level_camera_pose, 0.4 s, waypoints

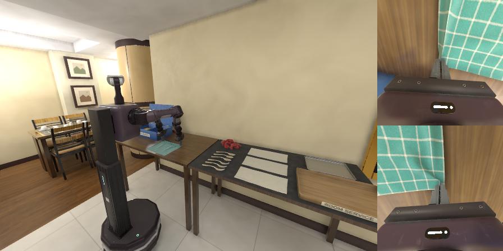R -106 630 1498, 8 98 19, 54 -21 82, 2. L -328 629 1646, 15 98 16, -54 21 -81, 3. Base. Camera 656, -1 26 96, 100 3 0
R473658625508598519554479582002 L418657662515598516446521419003 B500500500

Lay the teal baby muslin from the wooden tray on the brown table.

R475658625508598520554479582000 L418657663514598516446521419005
